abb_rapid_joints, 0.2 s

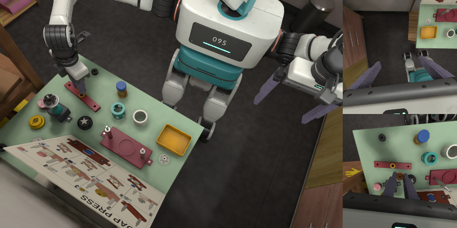R joints 112 74 -100 103 -82 99 -129, 419 -407 983, 1 -1 -100, 37 93 -1, 22. L joints 157 41 -117 94 -41 107 -131, 350 225 1220, 0 0 -100, 0 -100 0, 128. Torso joints 328. Camera 745 -13 1758, -43 -5 -90, -36 92 12
T_ROB_R: MoveAbsJ [112.1,73.7,-100.0,103.1,-82.3,99.3,-128.6], vmax, fine, tool0;
T_ROB_R: g_MoveTo 22.4;
T_ROB_L: MoveAbsJ [156.7,40.8,-117.2,94.5,-40.9,107.3,-130.7], vmax, fine, tool0;
T_ROB_L: g_MoveTo 128.0;
Set_torso [327.7];

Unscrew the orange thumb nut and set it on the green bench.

T_ROB_R: MoveAbsJ [108.9,77.5,-101.0,112.8,-83.6,95.0,-114.9], vmax, fine, tool0;
T_ROB_R: g_MoveTo 0.1;
